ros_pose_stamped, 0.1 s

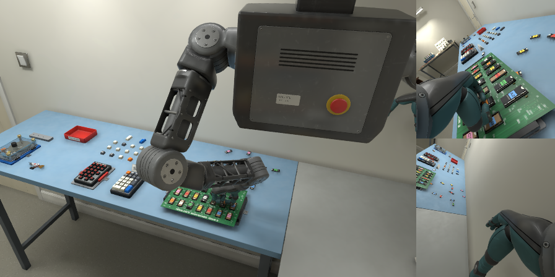R 352 -381 307, 1 0 -100, 64 77 0, 96, tips 15 -12 123, 21 106 124, 4 106 125, -13 107 122. L 94 202 23, 0 0 -100, -14 -99 0, 0, tips 17 -34 106, 19 -56 105, 7 -44 74, -10 -40 66. Base. Camera -721 81 803, 83 19 -52, 23 -97 1
right_pose: {position: {x: 0.3522, y: -0.3809, z: 0.3075}, orientation: {x: 0.342, y: 0.940, z: 0.000, w: 0.005}}
right_gripper: {position: 0.0960}
right_thumb: {thumb_x: 0.0149, thumb_y: -0.0120, thumb_z: 0.1231}
right_index: {index_x: 0.0211, index_y: 0.1056, index_z: 0.1242}
right_middle: {middle_x: 0.0040, middle_y: 0.1063, middle_z: 0.1253}
right_ring: {ring_x: -0.0125, ring_y: 0.1067, ring_z: 0.1216}
left_pose: {position: {x: 0.0936, y: 0.2025, z: 0.0227}, orientation: {x: -0.997, y: 0.072, z: 0.000, w: 0.001}}
left_gripper: {position: 0.0004}
left_thumb: {thumb_x: 0.0172, thumb_y: -0.0342, thumb_z: 0.1058}
left_index: {index_x: 0.0190, index_y: -0.0555, index_z: 0.1054}
left_middle: {middle_x: 0.0067, middle_y: -0.0438, middle_z: 0.0736}
left_ring: {ring_x: -0.0101, ring_y: -0.0403, ring_z: 0.0656}
base: {forward: 0.0000, left: 0.0000, turn_left: 0.000}

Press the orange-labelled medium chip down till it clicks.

right_pose: {position: {x: 0.3525, y: -0.3816, z: 0.3076}, orientation: {x: 0.342, y: 0.940, z: -0.001, w: 0.005}}
left_pose: {position: {x: 0.0937, y: 0.2015, z: 0.0107}, orientation: {x: -0.997, y: 0.074, z: 0.000, w: 0.000}}
left_gripper: {position: 0.0000}
left_thumb: {thumb_x: 0.0182, thumb_y: -0.0382, thumb_z: 0.1047}
left_index: {index_x: 0.0190, index_y: -0.0536, index_z: 0.1063}
left_middle: {middle_x: 0.0066, middle_y: -0.0438, middle_z: 0.0727}
left_ring: {ring_x: -0.0101, ring_y: -0.0403, ring_z: 0.0647}
